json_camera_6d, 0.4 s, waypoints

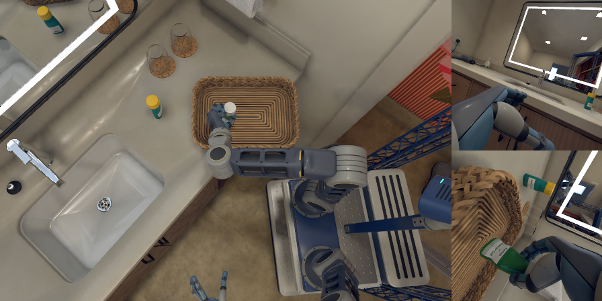R 6 -121 1012, 56 -50 66, -77 -62 17, 29, tips 13 16 104, 19 59 105, 5 57 105, -8 36 47. L -50 392 986, -20 -85 48, 95 -5 30, 81, tips 13 10 103, 18 -89 104, 3 -89 105, -11 -90 102. Camera 1934, 0 -28 -96
{"right": {"position": [0.006, -0.121, 1.012], "rotation": [-0.325, 0.605, 0.727, -0.765, -0.620, 0.173], "gripper": 0.029, "thumb": [0.013, 0.016, 0.104], "index": [0.019, 0.059, 0.105], "middle": [0.005, 0.057, 0.105], "ring": [-0.008, 0.036, 0.047]}, "left": {"position": [-0.050, 0.392, 0.986], "rotation": [0.232, -0.516, -0.824, 0.952, -0.052, 0.301], "gripper": 0.081, "thumb": [0.013, 0.010, 0.103], "index": [0.018, -0.089, 0.104], "middle": [0.003, -0.089, 0.105], "ring": [-0.011, -0.090, 0.102]}}

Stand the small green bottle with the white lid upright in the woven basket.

{"right": {"position": [0.006, -0.116, 1.029], "rotation": [-0.324, 0.606, 0.726, -0.764, -0.620, 0.177], "gripper": 0.014, "thumb": [0.013, 0.033, 0.100], "index": [0.019, 0.050, 0.103], "middle": [0.005, 0.050, 0.103], "ring": [-0.008, 0.036, 0.047]}, "left": {"position": [-0.050, 0.392, 0.986], "rotation": [0.233, -0.517, -0.824, 0.952, -0.052, 0.302], "gripper": 0.081, "thumb": [0.013, 0.010, 0.103], "index": [0.018, -0.089, 0.104], "middle": [0.003, -0.089, 0.105], "ring": [-0.011, -0.090, 0.102]}}
